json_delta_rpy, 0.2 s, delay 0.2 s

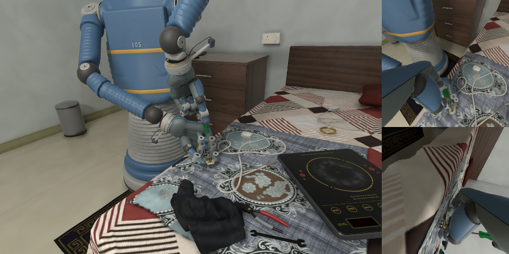R 587 443 24, 73 56 -40, -64 76 -11, 20, tips 26 42 198, 28 105 200, 11 72 101, -19 69 90. L 560 424 193, 17 42 -89, 82 45 37, 5, tips 26 -53 198, 29 -95 200, 11 -72 101, -19 -69 90. Camera 1341 551 518, -89 -20 -41, -19 98 -6

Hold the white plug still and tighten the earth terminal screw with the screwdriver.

{"right": {"grip": 0.04}, "left": {"position": {"x": 0.7, "y": -2.2, "z": -0.1}, "grip": 0.00}}
